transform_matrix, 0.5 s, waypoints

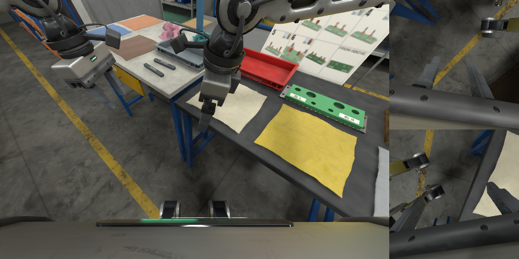R 351 -28 957, 3 14 -99, 98 -18 0, 110. L 394 222 958, -2 -14 -99, -98 17 0, 50. Base. Head 0 55. Camera 112 0 1204, 57 0 -82, 0 -100 0
right matrix: 0.177 0.984 0.030 0.351 0.973 -0.179 0.144 -0.028 0.147 0.003 -0.989 0.957; gripper: 0.110
left matrix: -0.171 -0.985 -0.024 0.394 -0.975 0.173 -0.141 0.222 0.143 0.000 -0.990 0.958; gripper: 0.050
base: 0.000 0.000 0.000
head: 0.001 0.958

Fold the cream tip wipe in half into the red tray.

right matrix: 0.177 0.984 0.030 0.350 0.973 -0.179 0.143 -0.028 0.146 0.003 -0.989 0.957
left matrix: -0.171 -0.985 -0.023 0.393 -0.975 0.173 -0.141 0.222 0.143 -0.002 -0.990 0.958
base: 0.088 -0.014 -0.293
